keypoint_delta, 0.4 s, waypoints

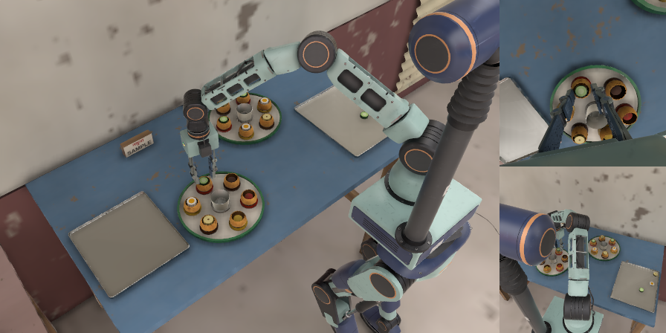R -156 1143 989, 0 100 0, 90 0 44, 40. Base. Camera 1217, -1 75 67, 100 1 0

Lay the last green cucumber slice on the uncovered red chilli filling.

R563485537500499503500499502 B500500500
